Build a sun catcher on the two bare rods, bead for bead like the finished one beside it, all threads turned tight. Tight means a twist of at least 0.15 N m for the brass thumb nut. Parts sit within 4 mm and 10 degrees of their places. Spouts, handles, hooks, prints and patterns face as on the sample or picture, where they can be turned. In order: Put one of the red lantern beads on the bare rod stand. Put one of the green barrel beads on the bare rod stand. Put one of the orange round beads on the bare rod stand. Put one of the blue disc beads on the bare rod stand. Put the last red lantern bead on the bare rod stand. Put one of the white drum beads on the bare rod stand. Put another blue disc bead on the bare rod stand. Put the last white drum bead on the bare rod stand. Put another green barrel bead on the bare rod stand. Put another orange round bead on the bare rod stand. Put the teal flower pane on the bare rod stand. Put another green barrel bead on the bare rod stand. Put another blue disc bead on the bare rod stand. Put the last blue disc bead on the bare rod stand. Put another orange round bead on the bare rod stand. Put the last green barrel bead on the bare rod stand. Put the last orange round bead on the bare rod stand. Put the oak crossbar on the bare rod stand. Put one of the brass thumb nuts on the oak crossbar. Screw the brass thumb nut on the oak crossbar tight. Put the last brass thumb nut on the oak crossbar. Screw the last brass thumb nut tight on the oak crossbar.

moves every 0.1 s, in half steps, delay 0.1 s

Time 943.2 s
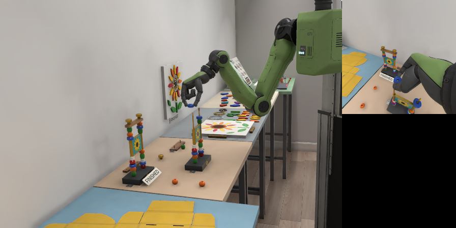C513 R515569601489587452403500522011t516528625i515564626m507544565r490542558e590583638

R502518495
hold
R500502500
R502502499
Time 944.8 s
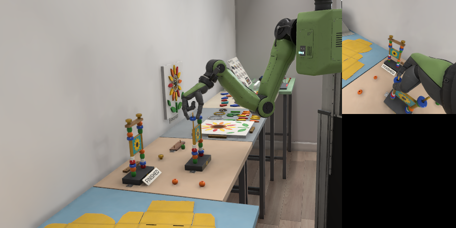C513 R515584599498593463400502509011t516528625i515564626m507543567r490541560e594585638

R500546500500500500500
R500526500
hold
hold
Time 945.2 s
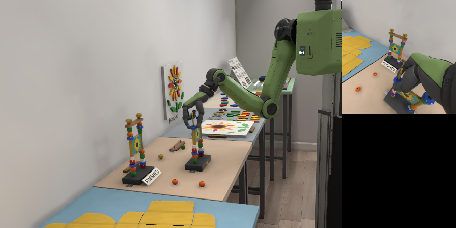C513 R515590599498593463400502509011t516528625i515564626m507543567r490541560e598586639

hold
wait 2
R497500499
hold
hold
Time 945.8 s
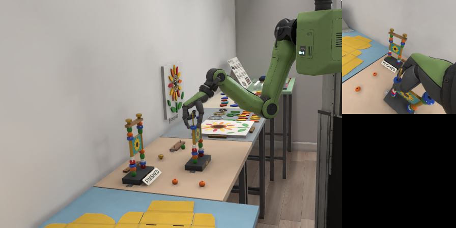C513 R515590599498593463400502509011t516528625i515564626m507543567r490541560e597586639

hold
Rt500503499i500498499m500500501
R498494501t500501500i500500501m499500500
R499478510500504500500t500499500i500502500m500500499
R498458522498508501500t500497500i500503500m500500499
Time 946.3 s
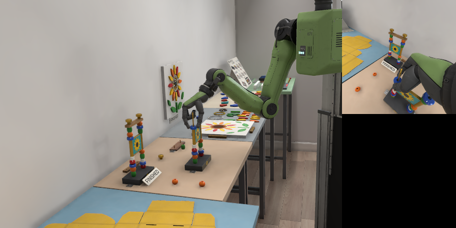C513 R515590599498593463400502509012t516527625i515565626m506543567r490541560e597586639

R492442543497518502500t500493500i500507499m500500502r500500502
R486434561495528503500t500495500m500499503r500499504
R480434571493536504500m500498504r500499504
R478440572492538502500m500500505r500499504
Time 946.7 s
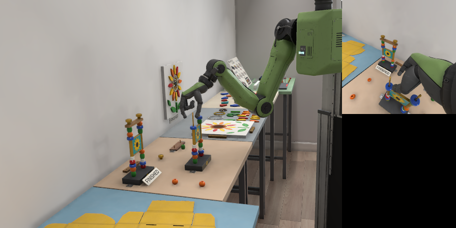C513 R512576611489591461404500527020t516522625i515572625m506542569r490541563e589583647

R477442570491538505500m500501505
R480444566491536505500
R482448561493532504500
R484456553493528504500
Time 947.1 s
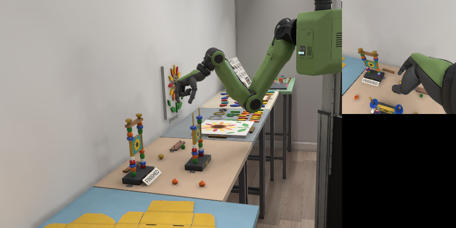C513 R508566623477588459413500548021t515522625i515572625m506543574r490540566e581579656

R488468539495520503500
R494480526497514502500
R498490513
hold
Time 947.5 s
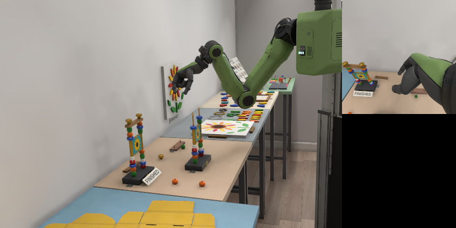C513 R505560630470587460420500560021t515522625i515572625m506543574r490540566e578576661

hold
hold
B500500504
R500500500500500500500 B500500512
B500500523
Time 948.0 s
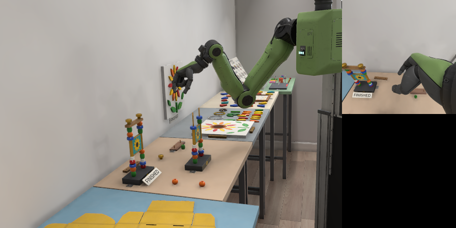C513 R505560628471587460419500559021t515522625i515572625m506543574r490540566e578576660

B500500533
B500500541
R499500498 B500500549
B500500557
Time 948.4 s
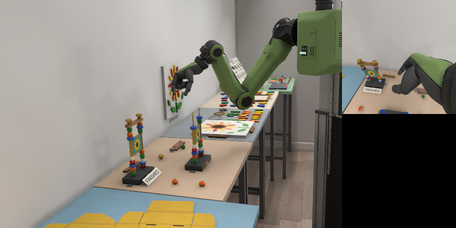C513 R505560608476587456412500548021t515522625i515572625m506543574r490540566e573576651

R501500497 B500500564
B500500570
B499500575
B499500580
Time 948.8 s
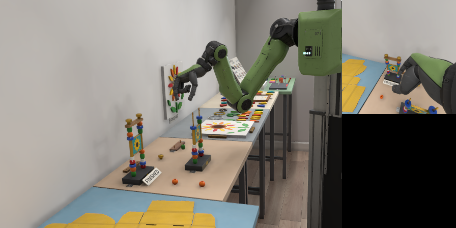C513 R509560581484587452405500532021t515522625i515572625m506543574r490540566e569576633

R502498499 B499500584
B499500587
B499500586
B499500587
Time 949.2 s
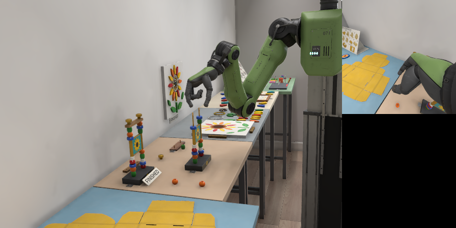C513 R522560546496587450400500508021t515522625i515572625m506543574r490540566e568576611

B499500586
B498501584
B498501581
B499501578
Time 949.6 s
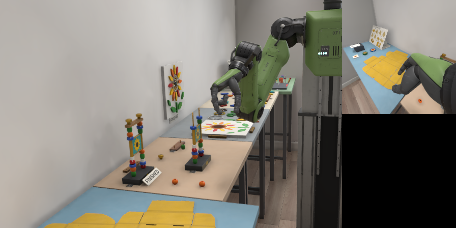C513 R546560512510587451402500481021t516522625i515572625m506543574r490540566e572576589

B499501573
B499501566
R500500500 B499501559
B499501552
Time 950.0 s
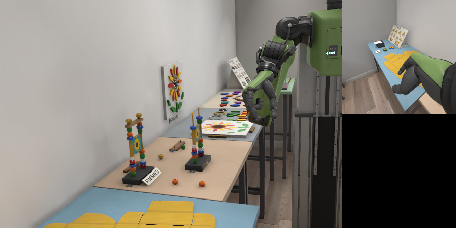C513 R565560495518587453406500465021t516522625i515572625m506543574r490540566e579576573

B499501543
R500500500 B499501535
R498500501 B499501526
B499501516
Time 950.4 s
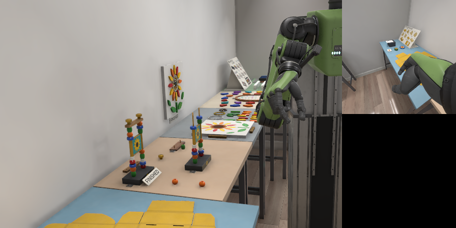C513 R579560486522587455410500456021t516522625i515572625m506543574r490540566e584576565

R499500503
hold
hold
hold
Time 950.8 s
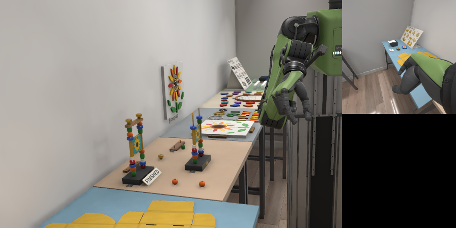C513 R580560486523587456411500455021t516522625i515572625m506543574r490540566e585576565

hold
B501500500
B505500500
B513500500
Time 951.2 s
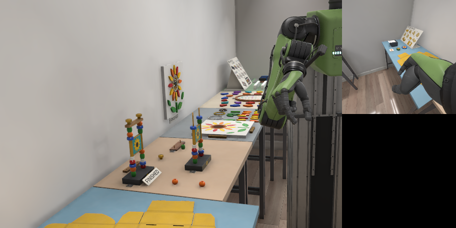C513 R581559484523587455411500454021t516522625i515572625m506543574r490540566e585576564

B524500498
B535500494
B544499491
B552499491
